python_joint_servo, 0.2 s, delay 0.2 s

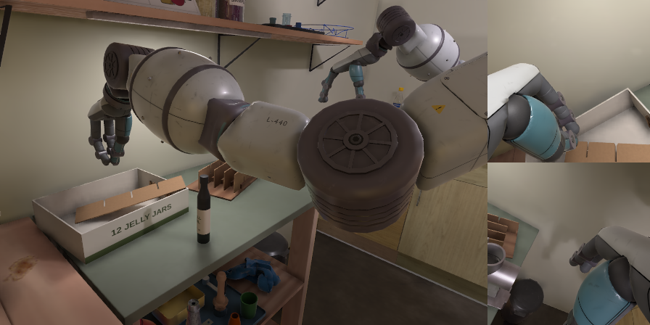R joints 82 35 -56 118 36 -98 62, 697 -59 273, 0 0 -100, 100 0 0, 119, tips 21 -14 152, 30 130 154, 6 130 155. L joints 64 46 -17 69 41 -62 10, 875 616 155, 8 1 -100, -97 -23 -8, 0, tips 21 -52 152, 30 -66 153, 6 -63 153. Torso joints 465. Base. Camera 159 853 408, 69 -64 -34, -66 -75 5
right.servo_j([1.431, 0.606, -0.983, 2.064, 0.633, -1.713, 1.079])
right.gripper.move(0.119)
right.move_thumb(0.021, -0.014, 0.152)
right.move_index(0.030, 0.130, 0.154)
right.move_middle(0.006, 0.130, 0.155)
left.servo_j([1.120, 0.805, -0.301, 1.196, 0.719, -1.074, 0.173])
left.gripper.move(0.000)
left.move_thumb(0.021, -0.052, 0.152)
left.move_index(0.030, -0.066, 0.153)
left.move_middle(0.006, -0.063, 0.153)
torso.move(0.465)
base.move(0.000, 0.000, 0.000)

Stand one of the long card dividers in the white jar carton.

left.servo_j([1.107, 0.808, -0.296, 1.188, 0.728, -1.049, 0.153])
left.move_thumb(0.022, -0.060, 0.149)
left.move_index(0.030, -0.060, 0.151)
left.move_middle(0.006, -0.062, 0.152)
